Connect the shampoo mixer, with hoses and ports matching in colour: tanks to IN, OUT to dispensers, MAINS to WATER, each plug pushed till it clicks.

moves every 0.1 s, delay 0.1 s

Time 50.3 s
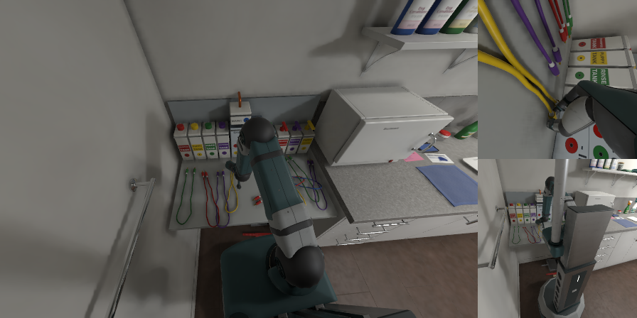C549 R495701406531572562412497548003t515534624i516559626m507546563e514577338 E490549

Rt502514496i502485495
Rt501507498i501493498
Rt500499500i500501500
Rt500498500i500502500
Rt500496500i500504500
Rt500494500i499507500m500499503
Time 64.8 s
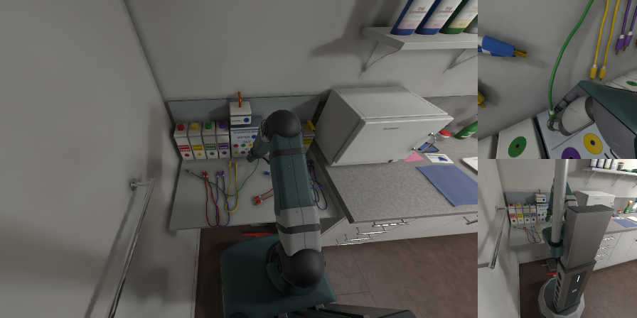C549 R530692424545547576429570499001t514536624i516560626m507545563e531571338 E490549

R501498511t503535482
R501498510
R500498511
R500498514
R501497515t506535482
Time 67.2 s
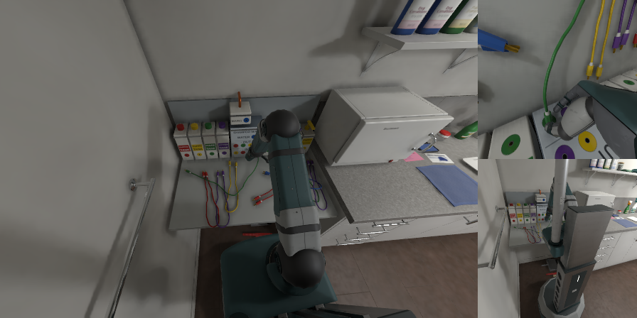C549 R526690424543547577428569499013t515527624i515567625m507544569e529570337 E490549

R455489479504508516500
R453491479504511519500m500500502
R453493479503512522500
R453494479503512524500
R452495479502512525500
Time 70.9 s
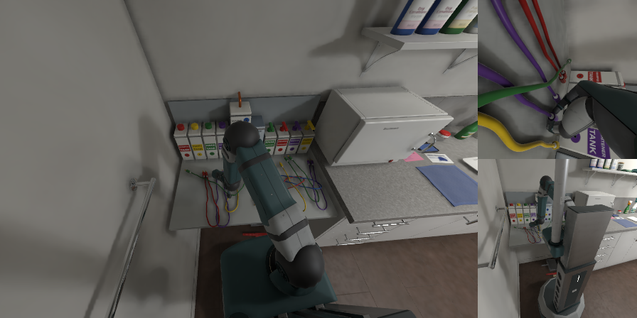C549 R475701392520571567406496532007t513531624i515563626m506543574e503576332 E490549

Rt505527489i505471487m500500497
Rt502512496i503485495m500499500
Rt499497501i500501500m500500502
Rt502506499i501492498
Rt503518494i503481493m500501498
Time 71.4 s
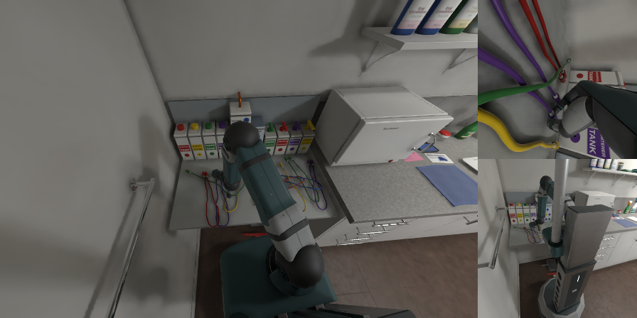C549 R475701392520571567406495532002t514534623i516562625m506543572e503576332 E490549

Rt505528488i505472488m500500497
Rt505527488i505472487m500500497
Ri506471487m500500497
Rm500500497
Rm500500497
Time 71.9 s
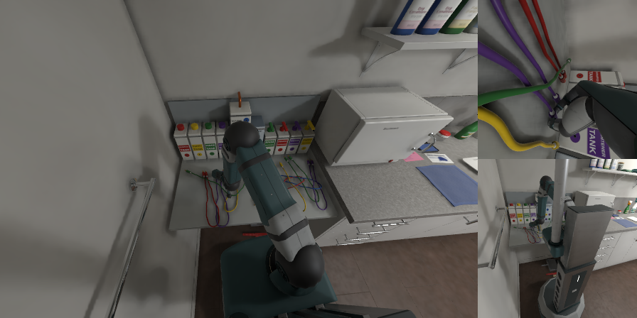C549 R475701392520571567406495532001t514537623i516561625m506544570e503576332 E490549

Rm500500497
hold
Rm500500497
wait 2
R502502500m500501498
R502500501
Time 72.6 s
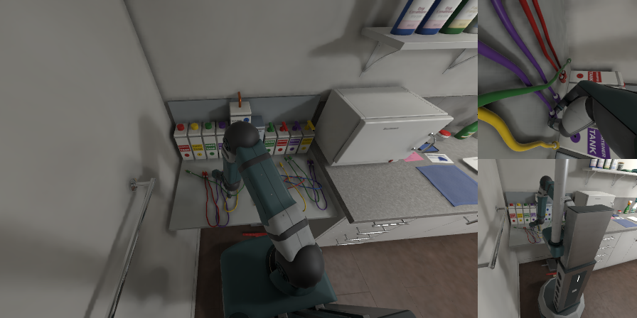C549 R475701392520571567406495532001t514537623i515561625m506544564e503576332 E490549

R503494501
R505486503499500499500
R511476506500500495500t503522491i505474489
R518471510501498491500t502515495i503481493m500500499
R523474513501496487500t501509497i502487496
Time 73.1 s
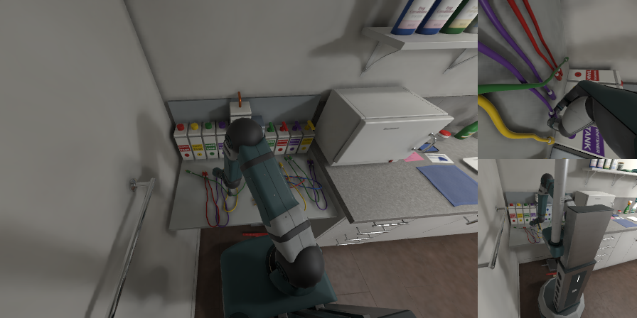C549 R478696393522571567405499533001t515536623i515561625m506545563e506571330 E490549

R525480514500495485500
R527485515500494484500t501511497
R528489515500494484500
R528492516500493484500m500500501
R529494517499493484500t501512496
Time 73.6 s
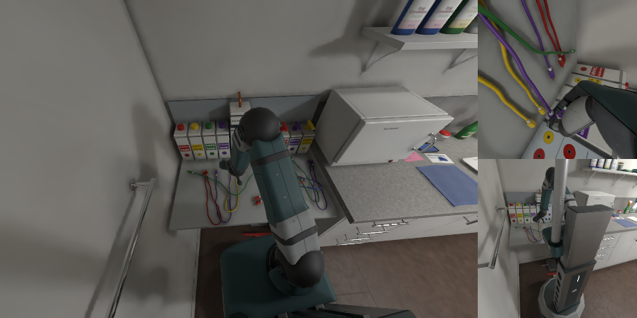C549 R490685400533563570406523524003t515535624i515561625m507545562e514562327 E490549

R531496517498493484500
R532498518498493484500
R534502520498493485500
R535505522498495487500
R534511523498499491500
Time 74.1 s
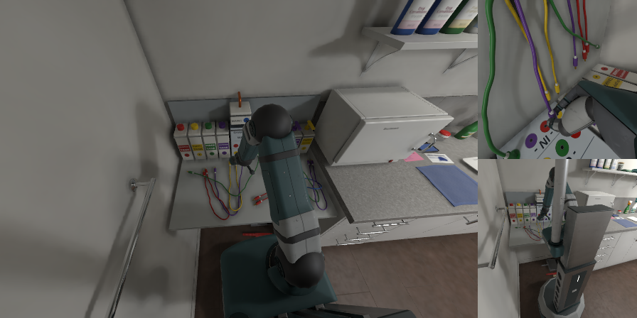C549 R506684409540554574414549511002t515535624i515561625m507545563e521561329 E490549

R531516523499502495500
R522518518499503498500
R511516511t499511496
R504509505
hold
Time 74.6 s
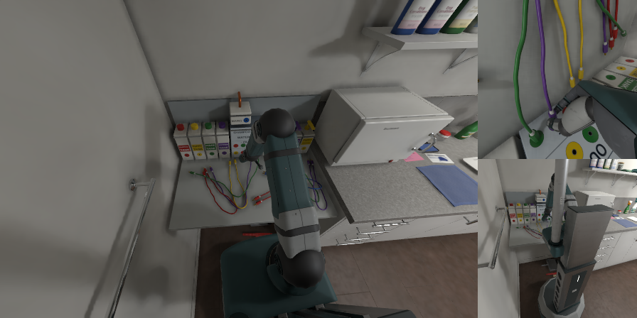C549 R518691419546552572418557510002t515536624i515561625m507545563e526569336 E490549

hold
R500500500
hold
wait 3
R500500500500499499500
R500500501
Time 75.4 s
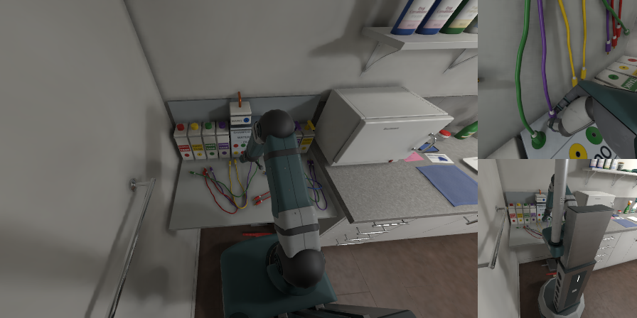C549 R519692419546552572419557511002t515535623i515561625m507545563e526570337 E490549

R500500501499499499500
R500500501499498498500
R500499501499498498500
hold
R500499501499499499500
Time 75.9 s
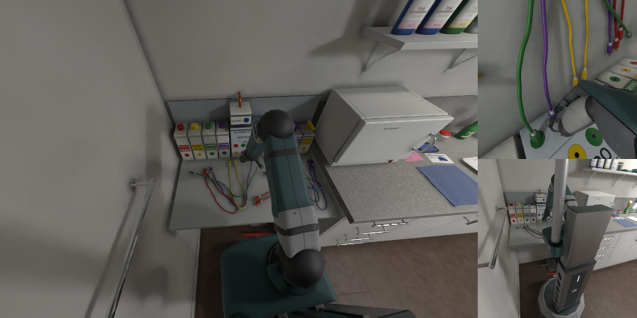C549 R519691420545552573420559507002t515535623i515561625m507545563e526570337 E490549

R500500501499499499500
R500500501499499499500t498511496
R500500501
R500500503
R499501504
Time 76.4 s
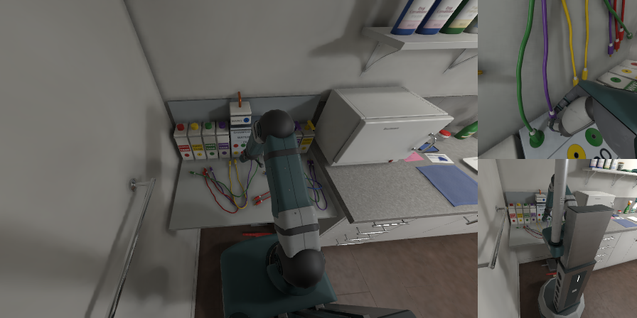C549 R519691420545552573421561506002t514536623i515561625m507545563e526570337 E490549

R499501504
R499500503
R500500504
R500500504
R499500503
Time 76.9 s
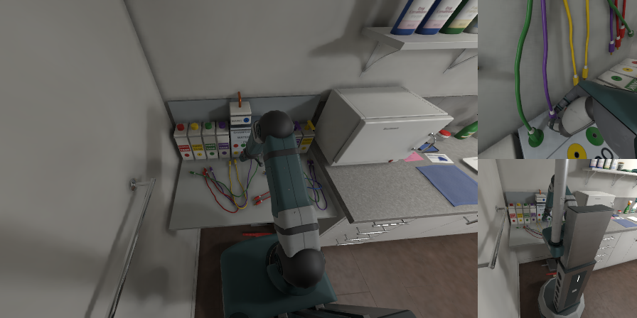C549 R519692422545552573421561506002t514536623i515561625m507545563e526571338 E490549

Rt500513496i503483494
Rt501516494i504480492
R500500502t501519493i504478491
Rt501523491i504476489
Rt502525489i504474488
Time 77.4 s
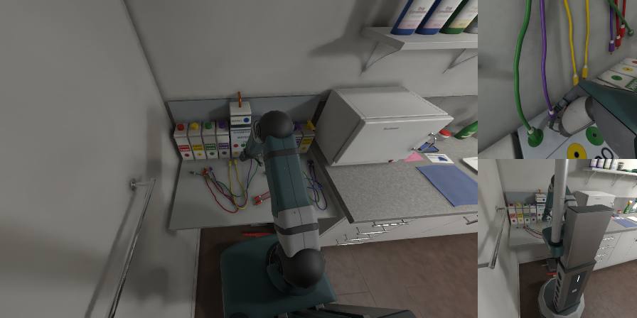C549 R518692423545552573421561506002t514536623i516560625m507545563e526571338 E490549

Rt502527488i505472487
hold
R500499502t503529486i506469484
R500499505t504532484i507467482
R500499507i507466482
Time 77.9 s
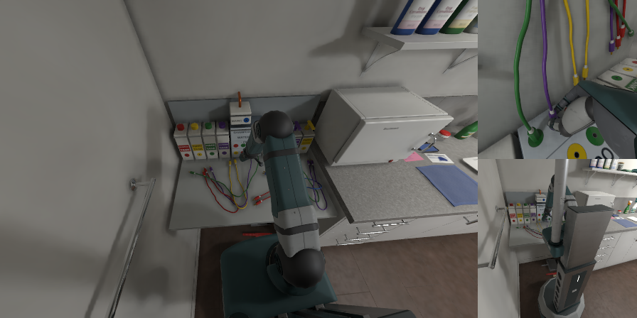C549 R518692423545552573421561506001t514536623i516560625m507545563e526571338 E490549

R500498509
R501498509i507466481
R501498510
R501498512
R501497513501501500500
